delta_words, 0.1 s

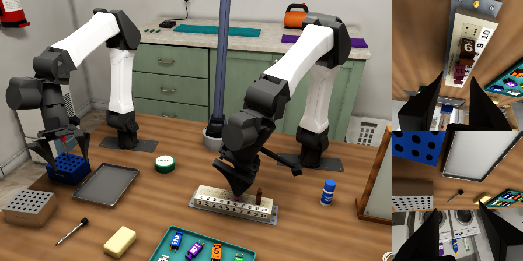R -329 488 653, 23 83 -50, 96 -10 27, 75. L 105 530 605, -39 91 13, -30 0 -96, 52. Camera 602, -1 52 86, 100 1 0

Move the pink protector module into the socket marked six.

L right 3 up 29 near 1 tipaway 0 open 23
